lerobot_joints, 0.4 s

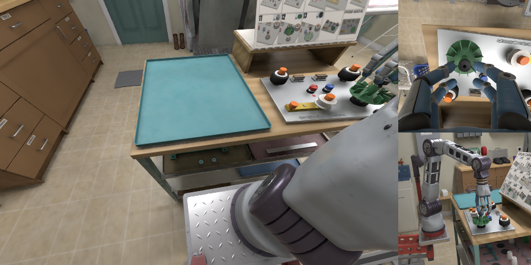R joints 55 12 98 0 70 -149, 593 -404 100, -1 1 -100, -7 100 1, 33, tips 19 -24 147, 18 25 147, -18 24 146, -18 -24 146. Torso joints 156. Base. Camera 318 179 317, 57 -9 -81, -16 -99 0
{"j1.pos": 55.5, "j2.pos": 11.7, "j3.pos": 98.5, "j4.pos": -0.1, "j5.pos": 70.4, "j6.pos": -149.2, "grip.pos": 26, "thumb_x.pos": 18.7, "thumb_y.pos": -24.2, "thumb_z.pos": 146.6, "index_x.pos": 18.4, "index_y.pos": 24.7, "index_z.pos": 146.5, "middle_x.pos": -18.4, "middle_y.pos": 24.1, "middle_z.pos": 146.3, "ring_x.pos": -18.4, "ring_y.pos": -24.0, "ring_z.pos": 146.2, "t1.pos": 156.1, "forward.pos": 0.0, "left.pos": 0.0, "turn_left.pos": 0.0}

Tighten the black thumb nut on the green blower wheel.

{"j1.pos": 55.1, "j2.pos": 11.2, "j3.pos": 99.4, "j4.pos": -0.2, "j5.pos": 69.9, "j6.pos": -162.0, "grip.pos": 26, "thumb_x.pos": 18.7, "thumb_y.pos": -24.3, "thumb_z.pos": 146.6, "index_x.pos": 18.4, "index_y.pos": 25.0, "index_z.pos": 146.6, "middle_x.pos": -18.4, "middle_y.pos": 23.9, "middle_z.pos": 146.3, "ring_x.pos": -18.4, "ring_y.pos": -23.7, "ring_z.pos": 146.1, "t1.pos": 156.1, "forward.pos": 0.0, "left.pos": 0.0, "turn_left.pos": 0.0}
